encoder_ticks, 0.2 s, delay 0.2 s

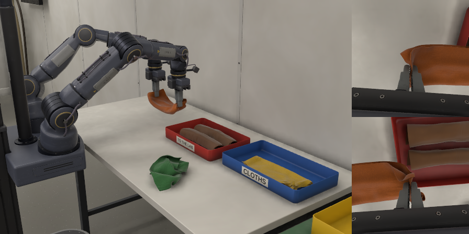R joints 2 47 17 63 -33 78 19, 596 -188 957, 0 -1 -100, 0 -100 1, 4. L joints -26 58 -5 52 -15 79 27, 595 10 957, 0 0 -100, 1 -100 0, 4. Torso joints 482. Base. Camera -366 -1654 1504, 51 79 -33, 84 -55 -2
2067,2578,2238,2768,1673,2931,2265,4,1757,2709,1995,2635,1878,2944,2357,4,482,0,0,2048

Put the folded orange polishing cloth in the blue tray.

2067,2577,2238,2769,1673,2930,2265,5,1757,2709,1995,2636,1877,2944,2357,5,482,1,-87,2048
